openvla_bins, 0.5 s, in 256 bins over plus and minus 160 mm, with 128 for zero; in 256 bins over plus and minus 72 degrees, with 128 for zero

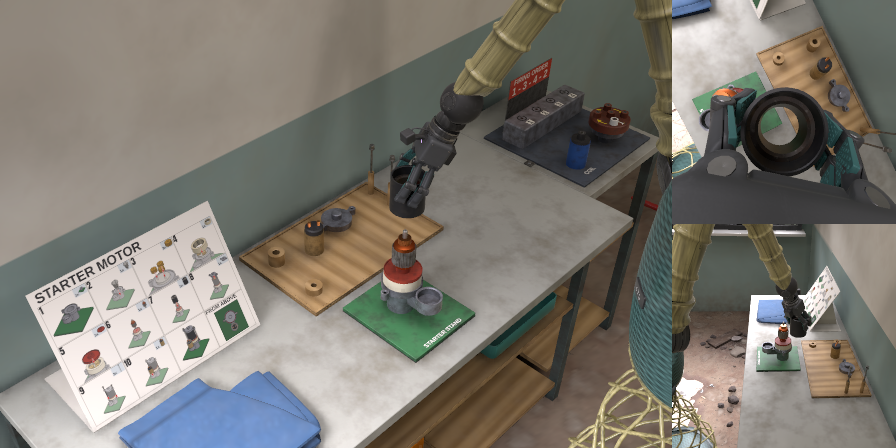R 150 -80 1856, -44 71 54, -4 -62 78, 78. Camera 1358, 0 -78 -62

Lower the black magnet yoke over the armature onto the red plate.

121 154 58 128 121 123 150
